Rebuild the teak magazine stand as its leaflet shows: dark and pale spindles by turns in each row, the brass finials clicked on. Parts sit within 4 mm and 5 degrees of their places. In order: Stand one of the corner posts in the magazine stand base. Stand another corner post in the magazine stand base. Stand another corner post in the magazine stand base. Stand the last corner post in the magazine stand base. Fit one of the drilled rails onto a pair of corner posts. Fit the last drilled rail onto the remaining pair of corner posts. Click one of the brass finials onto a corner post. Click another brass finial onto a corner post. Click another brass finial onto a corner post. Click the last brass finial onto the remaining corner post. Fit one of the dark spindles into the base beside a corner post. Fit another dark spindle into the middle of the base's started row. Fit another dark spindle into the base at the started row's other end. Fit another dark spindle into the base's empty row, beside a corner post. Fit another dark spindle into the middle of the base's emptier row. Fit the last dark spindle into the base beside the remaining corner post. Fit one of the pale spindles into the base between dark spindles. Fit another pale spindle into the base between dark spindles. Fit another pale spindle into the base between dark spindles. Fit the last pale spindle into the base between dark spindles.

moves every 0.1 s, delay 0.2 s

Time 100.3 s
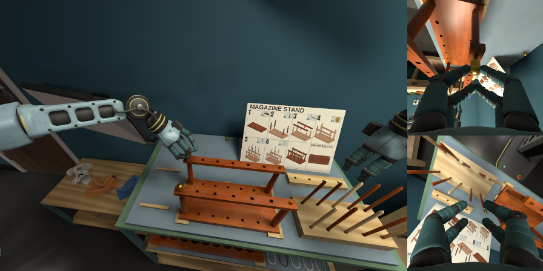C541 R604581313500600500408500461027t519479631i519522631m481521631r481479631e626554245 L488594341561579504494500600013t519515630i519485631m481494627r481504627e396540290 E507541

L499505499i503532482
L499505499i503532482
Lt500490497i502517493m500510495r500490495
Lt501500500i500499500m500499500r500499500
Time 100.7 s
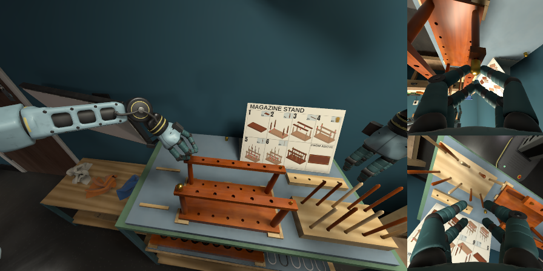C541 R604581313500600500408500461027t519479631i519522631m481521631r481479631e626554245 L488596341561579504494500600013t518515630i519485631m481494627r481504627e396540290 E507541

Lt500502500i500498500m500498500r500502500
Lt500504500i500496500m500496500r500504500
hold
hold
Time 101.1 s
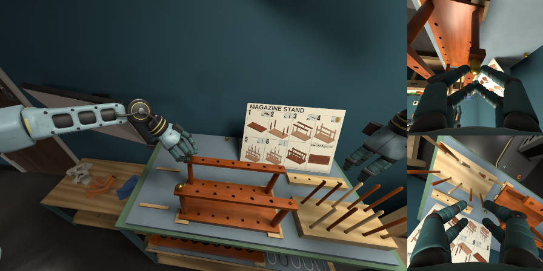C541 R604581313500600500408500461027t519479631i519522631m481521631r481479631e626554245 L488597341561579504494500600019t518518631i519483631m481491628r481507628e396540290 E507541

Lt500500499i500498500m500494502r500508502
Lt501500500m500492502r500509502
Lm500492502r500510502
Lt500501501m500494502r500507502
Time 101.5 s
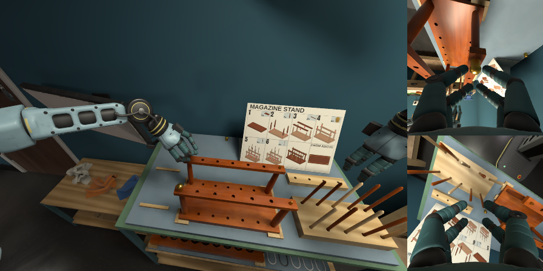C541 R604581313500600500408500461027t519479631i519522631m481521631r481479631e626554245 L488597341561579504494500600023t518519630i519480631m481486629r481513629e396540290 E507541

hold
L499500499m500497501
Lr500502501
hold
hold
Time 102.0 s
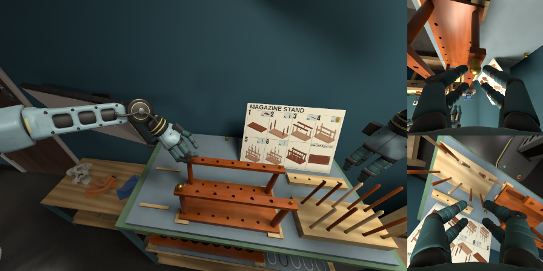C541 R604581313500600500408500461027t519479631i519522631m481521631r481479631e626554245 L488597341561579504494500600024t518520631i519480631m481480631r481520631e396541290 E507541

L499497499
L499494499t500495500i500505500m500504500r500495500
L499490498
L499488498t500495500i500505500m500504500r500494500
L499488498t500495500i500505500m500504500r500494500
L499490499t500495500i500505500m500504500r500495500
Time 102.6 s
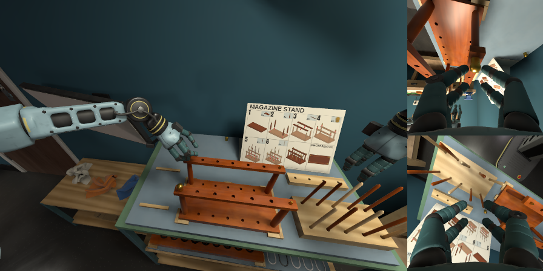C541 R604581313500600500408500461027t519479631i519522631m481521631r481479631e626554245 L488595341561579504494500600017t518516631i519483631m481482631r481517631e396540290 E507541

L499493499t500495500i500505500m500504500r500494500
Lt500495500i500505500m500504500r500494500
L500499499t500495500i500505500m500504500r500494500
L500502499t500495500i500505500m500504500r500494500
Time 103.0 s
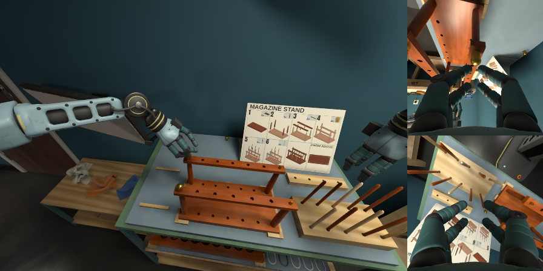C541 R604581313500600500408500461027t519479631i519522631m481521631r481479631e626554246 L488592341561579504494500600007t518511631i519488631m481486631r481512631e396539289 E507541

L500505499t500496500i500505500m500504500
L499507499t500497500i500504500m500504500
L499508499t500499500m500504501
L499509499i500501499m500502500
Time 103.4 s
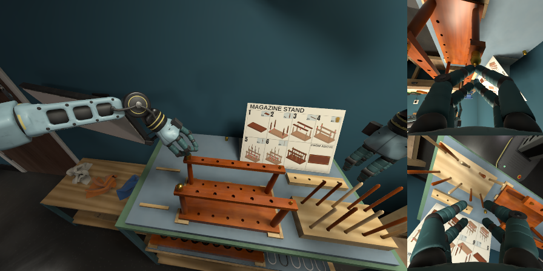C541 R604581313500600500408500461027t519479631i519522631m481521631r481479631e626554246 L488593341561579504494500600000t518506632i519493632m481491631r481505632e396539290 E507541

L499511499t501493496i500510495m500508496r500490495
L500511500
Le502500502
Lt501492497
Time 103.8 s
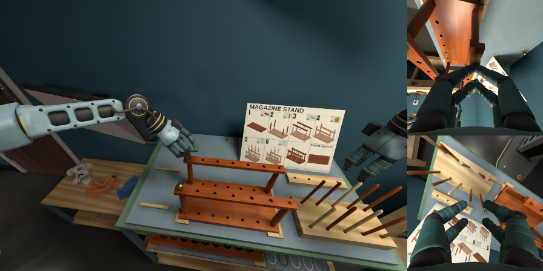C541 R604581314500600501408500461027t519479631i519522631m481521631r481479631e626555246 L488593342562579504494499600000t518507632i519492631m481492631r481505632e396540290 E507541

hold
hold
L499504499m500507497
L499496499t501497498i500505498m500503498r500497498
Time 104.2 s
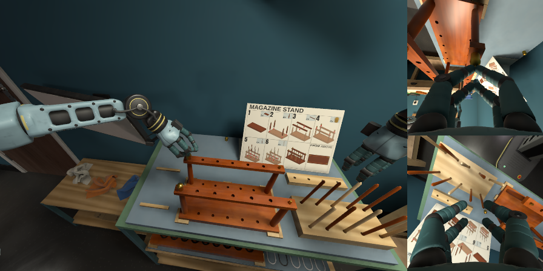C541 R604582314500600501408500461027t519479631i519522631m481521631r481479631e626555247 L488594342561579504494499600000t518507631i519493631m481492631r481504631e396539291 E507541

L500483499t501504500i500497500m500496500r500506500
L500470499t501510500i500491500m500492500r500512500
L499466497i500490500m500492500r500512500
L499472497t500507500
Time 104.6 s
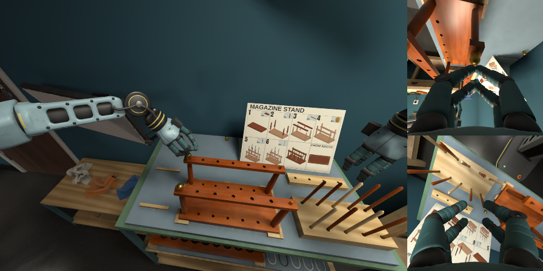C541 R604581313500600500408500461027t519479631i519522631m481521631r481479631e626554245 L488589341561579504494500600003t519510631i519491631m481489630r481508631e396538289 E507541

L499482498i500496500
L500490500
hold
hold
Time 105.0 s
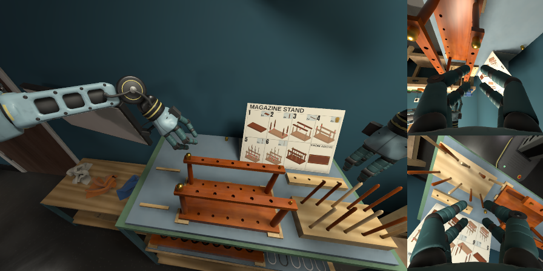C541 R604581313500600501408500461027t519479631i519522631m481521631r481479631e626555246 L488582341561579504494500600017t519517631i519483631m481484631r481517631e396536289 E507541

L499499498
hold
hold
hold
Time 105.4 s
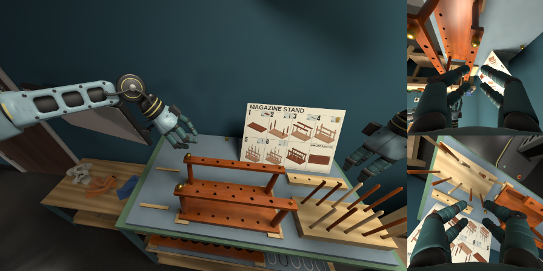C541 R604581313500600500408500461027t519479631i519522631m481521631r481479631e626555245 L488581341561579504494500600017t519517631i519483631m481483631r481517631e396536288 E507541

hold
hold
L500501500
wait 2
L499500499
hold
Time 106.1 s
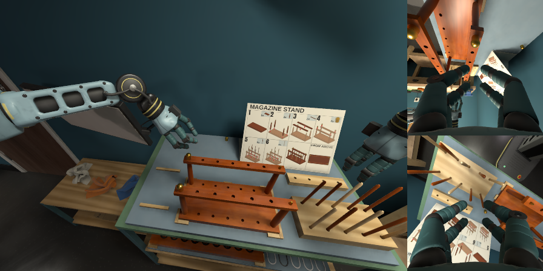C541 R604581313500600500408500461027t519479631i519522631m481521631r481479631e626555245 L488581341561579504494500600017t519517631i519483631m481483631r481517631e396536289 E507541

hold
B500499497
B498497487
B496495472
B495492457
B494490444
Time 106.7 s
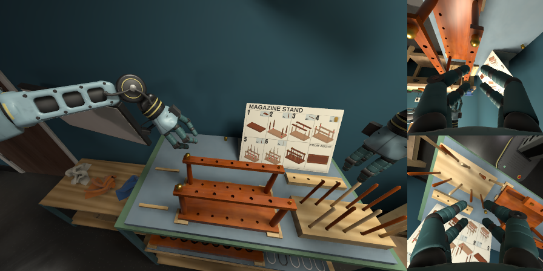C541 R604581313500600500408500461027t519479631i519522631m481521631r481479631e628554243 L488582341562579504494500600017t519517631i519483631m481483631r481517631e398536289 E507541

B492487434
B490486427
B490485424
B490486423
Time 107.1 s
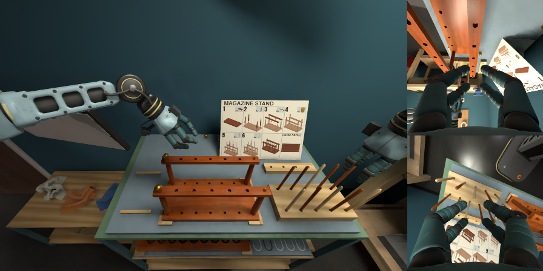C541 R604581313500600500408500461027t519479631i519522631m481521631r481479631e628554241 L488582341562579504494500600017t519517631i519483631m481483631r481517631e399536290 E507541

B491486426
B491488432
B492489441
B494491453
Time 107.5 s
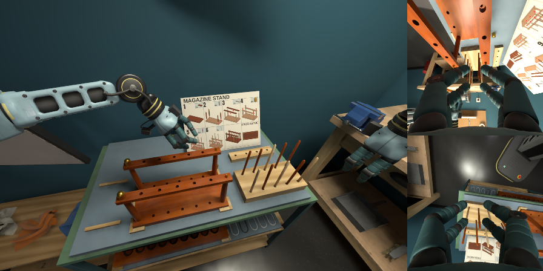C541 R604581313499600501408500461027t519479631i519522631m481521631r481479631e627555242 L488581341561579504494500600017t519517631i519483631m481483631r481517631e398536291 E507541

B496494467
B498497482
B500499490
B503499485
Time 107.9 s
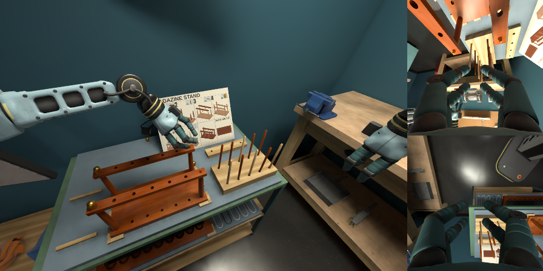C541 R604582314499600501408500461027t519479631i519522631m481521631r481479631e626555245 L488581341561579504494500600017t519517631i519483631m481483631r481517631e396536289 E507541

B505498471
B508496456
B509495443
B511495433
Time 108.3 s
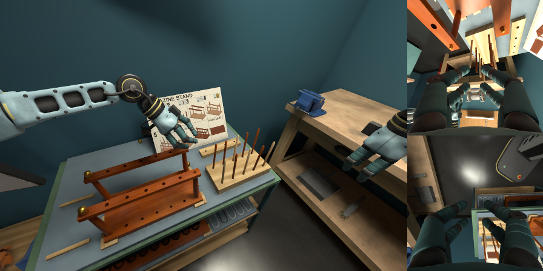C541 R604581314500600500408500461027t519479631i519522631m481521631r481479631e627555246 L488582341562579504494500600017t519517631i519483631m481483631r481517631e397536289 E507541

B512494426
B513494423
B512494423
B511495427
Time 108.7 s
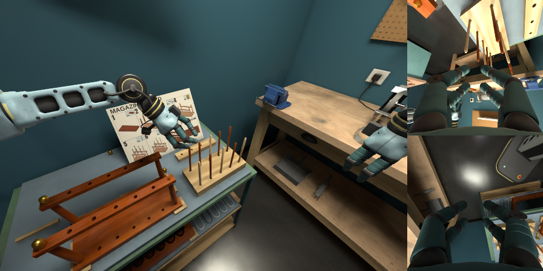C541 R604581313500600500408500461027t519479631i519522631m481521631r481479631e628555242 L488581341561579504494500600017t519517631i519483631m481483631r481517631e399536292 E507541

B510495434
B509495444
B507496456
B505498471
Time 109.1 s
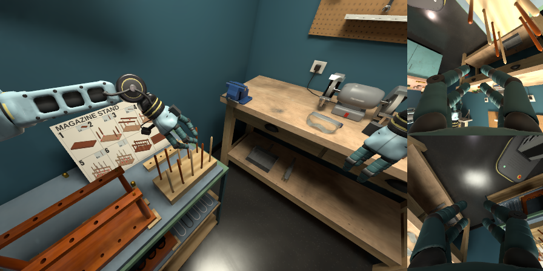C541 R604581313499600500408500461027t519479631i519522631m481521631r481479631e627554243 L488581341561579504494500600017t519517631i519483631m481483631r481517631e398536291 E507541

B502499486
hold
hold
hold
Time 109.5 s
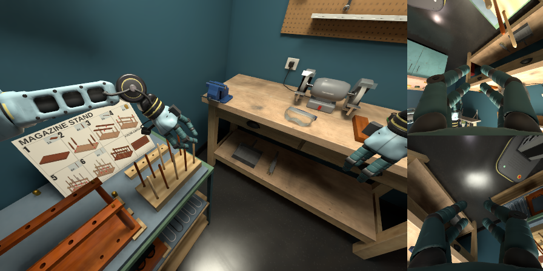C541 R604582313499600500408500461027t519479631i519522631m481521631r481479631e626554245 L488581341561579504494500600017t519517631i519483631m481483631r481517631e396536288 E507541

hold
hold
E506501
E526504
